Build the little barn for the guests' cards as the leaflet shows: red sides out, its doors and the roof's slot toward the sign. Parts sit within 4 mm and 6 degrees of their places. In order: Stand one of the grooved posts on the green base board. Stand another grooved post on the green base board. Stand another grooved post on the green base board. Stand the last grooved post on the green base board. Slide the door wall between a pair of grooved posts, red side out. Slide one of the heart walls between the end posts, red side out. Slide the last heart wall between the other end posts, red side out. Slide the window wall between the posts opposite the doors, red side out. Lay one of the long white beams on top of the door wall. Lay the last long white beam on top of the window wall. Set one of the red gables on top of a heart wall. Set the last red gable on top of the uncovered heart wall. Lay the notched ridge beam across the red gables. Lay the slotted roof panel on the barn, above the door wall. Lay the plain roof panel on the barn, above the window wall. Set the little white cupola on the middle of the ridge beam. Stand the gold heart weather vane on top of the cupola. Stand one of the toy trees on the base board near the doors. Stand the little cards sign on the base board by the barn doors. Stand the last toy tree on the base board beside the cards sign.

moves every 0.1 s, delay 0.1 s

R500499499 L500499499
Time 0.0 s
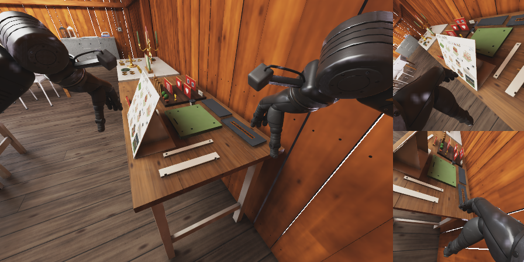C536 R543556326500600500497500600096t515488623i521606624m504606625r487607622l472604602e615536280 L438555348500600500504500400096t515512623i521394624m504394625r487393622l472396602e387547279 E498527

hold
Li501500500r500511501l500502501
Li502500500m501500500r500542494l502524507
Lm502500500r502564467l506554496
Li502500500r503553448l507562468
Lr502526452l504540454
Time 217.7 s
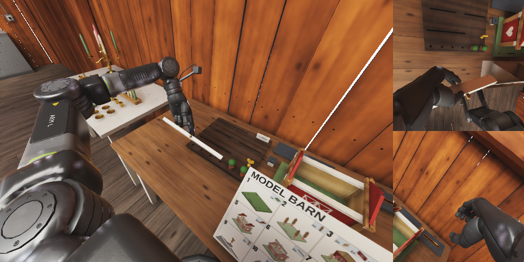C543 R636535262521587546536450578040t515520624i521574625m504574625r488575622l473577609e617549155 L493589353516542410476414456024t516455623i522415628m502415625r490460566l478461560e417550337 E535542

B492504542
B493503533
B495502525
B497502515
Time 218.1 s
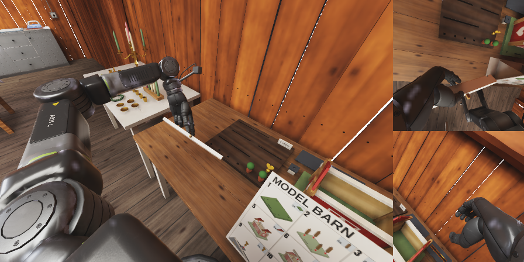C543 R636535262521586546536450578040t515520624i521574625m504574625r488575622l473577609e617549155 L493589353516542410476414456024t516455623i522415628m502415625r490460566l478461560e417550337 E535542

B499501507
hold
hold
hold
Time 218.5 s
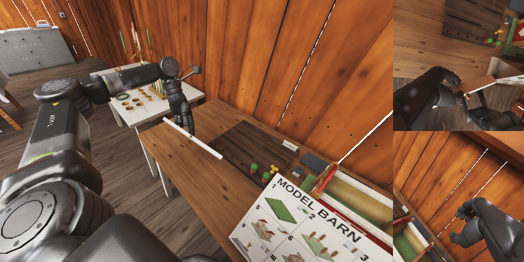C543 R636535262521586546536450578040t515520624i521574625m504574625r488575622l473577609e617549155 L493589353516542410476414456024t516455623i522415628m502415625r490460566l478461560e417550337 E535542

hold
hold
L502504499502503498500
L506511498504506495500
L511521496508510491500
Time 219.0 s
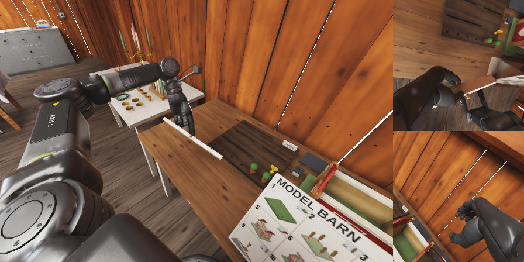C543 R636535262521586546536450578040t515520624i521574625m504574625r488575622l473577609e617549155 L493590353514543411473415455024t516455623i522415628m502415625r490460566l478461560e417550337 E535542

L514529495511514488500
L516534494512517485500
L518538493512519483500
L518539492512519481500
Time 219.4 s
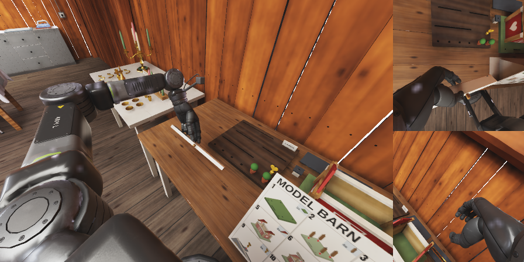C543 R636535262521586546536450578040t515520624i521574625m504574625r488575622l473577609e617549155 L499603351505554416450428451024t516455623i522415628m502415625r490460566l478461560e418555338 E535542

L518539492511519480500
L517539492509518480500e506516502
L517540493508518479500e509518503
L517540493507518479500
